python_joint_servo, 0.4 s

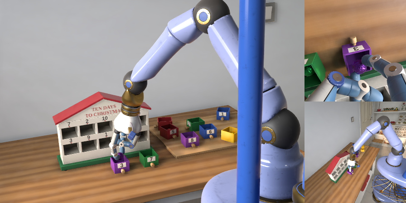R joints -29 29 9 107 -2 31 -13, 454 311 59, 15 18 -97, 61 76 23, 31, tips 0 29 103, 18 10 150, -18 10 150. Torso joints 474. Base. Camera -856 625 683, 90 -29 -32, -32 -95 -5
arm.servo_j([-0.509, 0.509, 0.162, 1.874, -0.040, 0.534, -0.219])
arm.gripper.move(0.031)
arm.move_thumb(0.000, 0.029, 0.103)
arm.move_index(0.018, 0.010, 0.150)
arm.move_middle(-0.018, 0.010, 0.150)
torso.move(0.474)
base.move(0.000, 0.000, 0.000)

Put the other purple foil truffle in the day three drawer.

arm.servo_j([-0.507, 0.548, 0.158, 1.872, -0.045, 0.498, -0.223])
arm.gripper.move(0.028)
arm.move_index(0.016, 0.009, 0.148)
arm.move_middle(-0.015, 0.009, 0.149)
